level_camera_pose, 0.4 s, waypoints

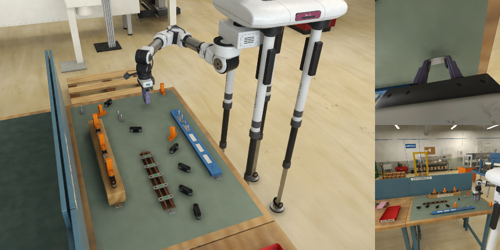R -201 837 1439, 0 100 0, -39 0 92, 43. Base. Camera 1738, 0 57 82, 100 -1 0
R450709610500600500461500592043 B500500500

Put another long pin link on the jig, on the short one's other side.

R474700579504600502462500593030
